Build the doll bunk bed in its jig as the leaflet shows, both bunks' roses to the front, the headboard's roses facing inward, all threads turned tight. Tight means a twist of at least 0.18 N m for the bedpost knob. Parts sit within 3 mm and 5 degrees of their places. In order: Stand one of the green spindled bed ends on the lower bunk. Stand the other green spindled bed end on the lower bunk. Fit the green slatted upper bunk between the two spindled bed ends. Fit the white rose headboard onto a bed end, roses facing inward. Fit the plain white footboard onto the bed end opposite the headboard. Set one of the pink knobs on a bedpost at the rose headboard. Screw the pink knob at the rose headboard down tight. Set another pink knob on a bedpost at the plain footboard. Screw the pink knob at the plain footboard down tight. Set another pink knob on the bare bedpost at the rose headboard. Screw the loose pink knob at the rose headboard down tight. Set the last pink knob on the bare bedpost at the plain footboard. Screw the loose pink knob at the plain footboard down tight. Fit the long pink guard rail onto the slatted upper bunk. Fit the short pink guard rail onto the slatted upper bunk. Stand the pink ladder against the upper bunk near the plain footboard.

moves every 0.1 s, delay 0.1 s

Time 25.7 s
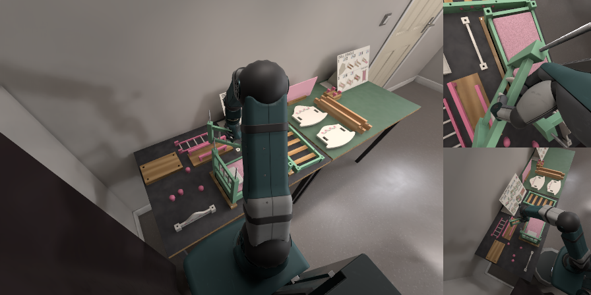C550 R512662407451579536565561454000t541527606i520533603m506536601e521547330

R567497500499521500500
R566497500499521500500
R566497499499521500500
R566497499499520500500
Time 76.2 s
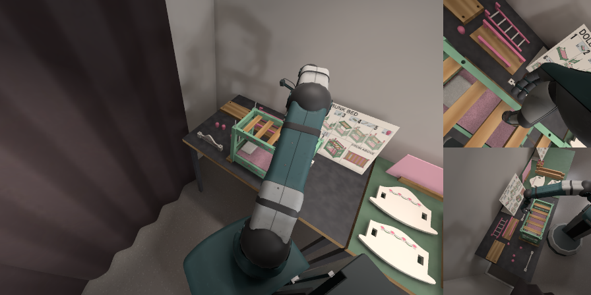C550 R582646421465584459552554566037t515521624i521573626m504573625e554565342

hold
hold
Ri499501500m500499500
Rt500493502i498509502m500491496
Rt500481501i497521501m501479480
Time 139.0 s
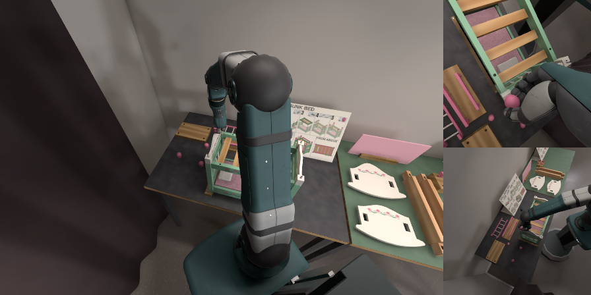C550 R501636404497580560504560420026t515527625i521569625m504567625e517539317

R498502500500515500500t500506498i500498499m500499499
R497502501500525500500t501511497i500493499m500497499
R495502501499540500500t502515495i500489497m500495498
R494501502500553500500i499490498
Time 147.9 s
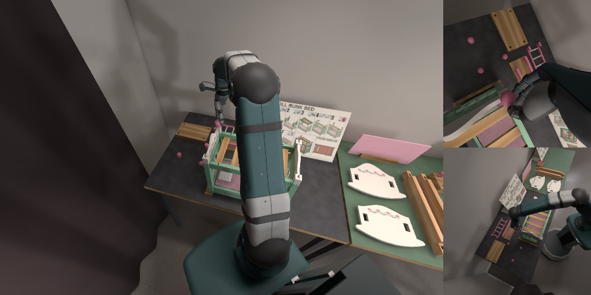C550 R501637406499580440501560580013t511535623i521566625m504559625e518548331

R505500496500561500500t502506499i500495499m500498500
R504500496500561500500t505508498i500495498m500498499
R503500496500561500500t506508498i500495499m500497499
R502501495500560500500t506508498i500496499
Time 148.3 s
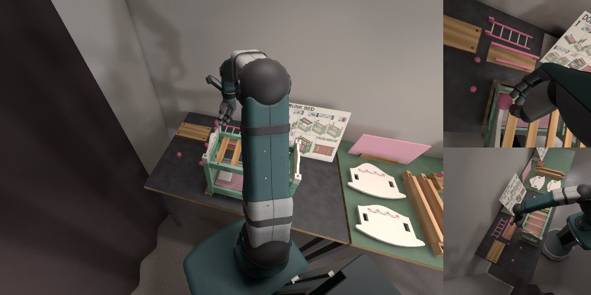C550 R502637405453580462562560550006t510538622i521561624m504557624e520544326

R501502494500561500500t506507498i500497499m500498499
R499502495500561500500t506507498i500497499m500498499
R497501496500561500500
R496501496500560500500t505503500
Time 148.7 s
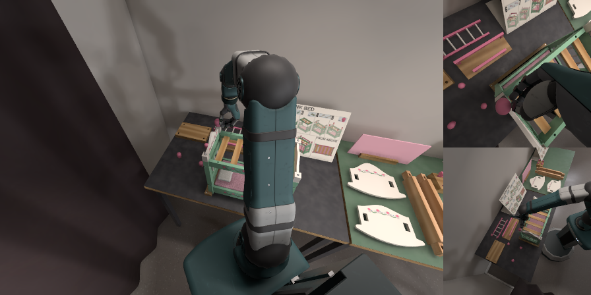C550 R502637404441580512578560484000t511546620i521556622m504555624e520540320

R495501496500560500500m500497499
R494501497499556500500t504502500i500498500
R496501500499537500500t504502500m501496499
Ri500497499
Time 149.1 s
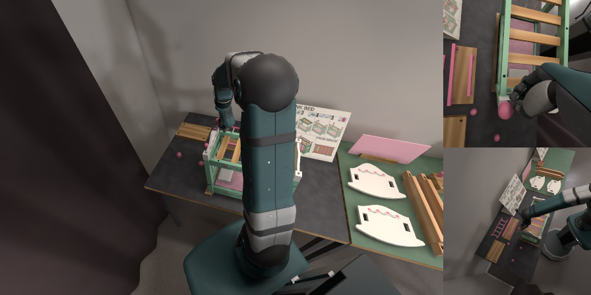C550 R501637404470580552540560431000t513548620i521556623m504555624e518538317

R500501502t503502500i500496499m500496499
hold
R500500500500500500500t503503499m500495499
Ri499496499
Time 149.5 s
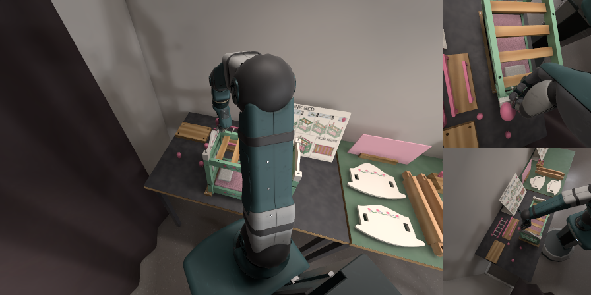C550 R501637404477580555531560426000t514548620i521556623m504554624e518538317

R500500501t502503499
Rm500496498
hold
R499500502500498500500t502501499i500497499m500497498
R499499504500495500500t501491502i501504501m500505500
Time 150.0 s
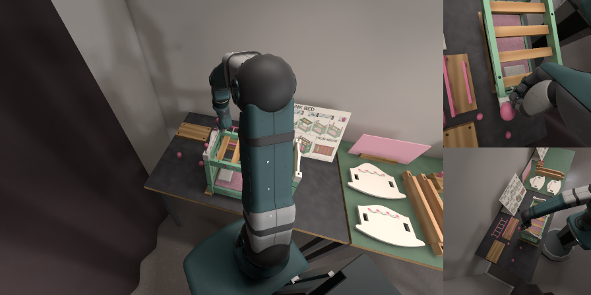C550 R502637403477580555530560426000t514548620i521556624m504553625e518538317

R499498505500488500500t501478504i501512502m500514501
R501497505501477500500t500473504i501515501m500512500
R502497505501464500500t499472505i500511501m500512501
R502498506500451500500t498476503i500505500
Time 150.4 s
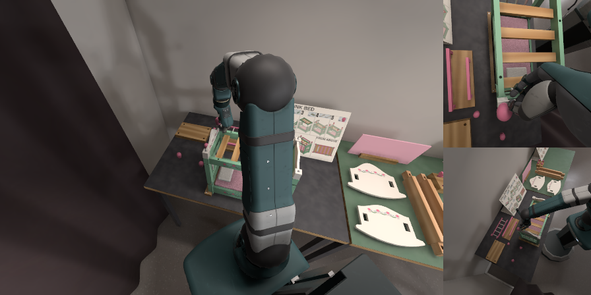C550 R501636404468580551542560432012t516538621i522567626m504564625e518538317

R502500507500442500500t499479502
R500501509501439500500t497480502
R500501507500439500500t499495501i499499500
R500499506500439500500t500507500
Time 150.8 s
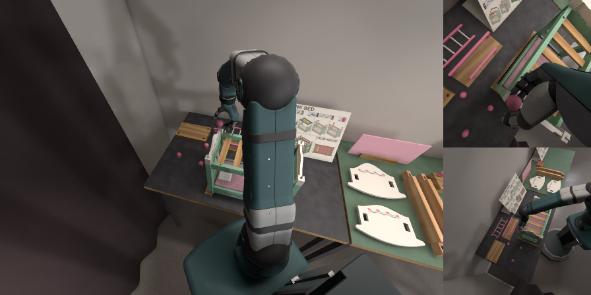C550 R501636405442580514577560480043t515514624i522572626m504572626e520540319

R499500506500440500500t501510500
R497500506501440500500
R496500505501440500500
R495500503500440500500
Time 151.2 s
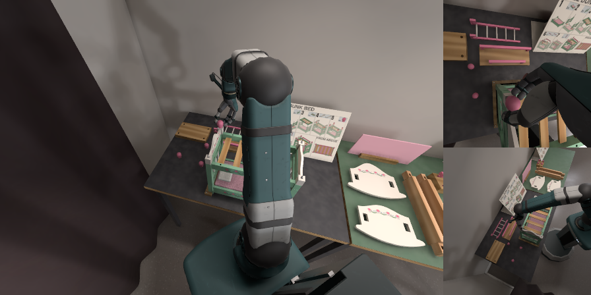C550 R501636405451580464565560547035t515521625i521571626m504571626e520544326

R494500502500440500500
R493500501500440500500
R493500500500440500500
R494500498500440500500
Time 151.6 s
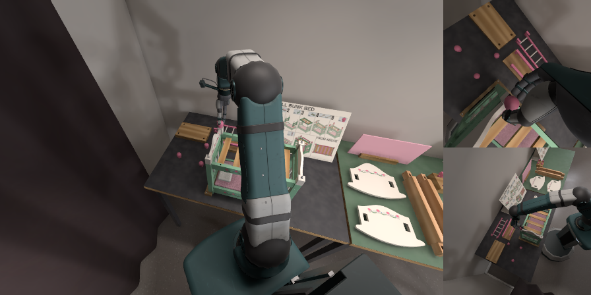C550 R500636406496580440506560580034t515522625i521571626m504571626e518548331

R494500497500440500500
R495499496500440500500
R496499495500440500500
R498500494500440500500
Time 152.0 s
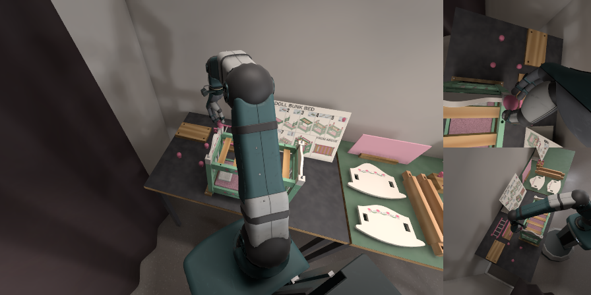C550 R500636405543580458443560556034t515522625i521571626m504571626e515549332

R499500493500440500500
R500500493500440500500
R501500494500440500500
R502500494500440500500
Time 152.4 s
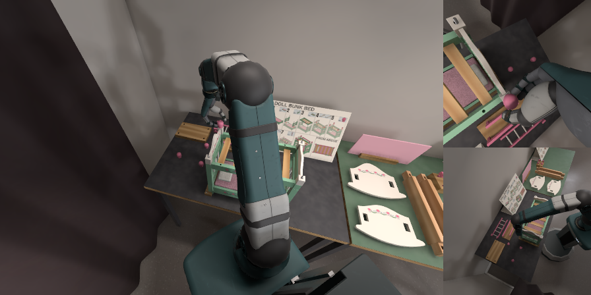C550 R500636405560580506420560492034t515522625i521571626m504571626e513545327

R504500495499440500500
R506499495499440500500
R506500497500440500500
R506500498500440500500
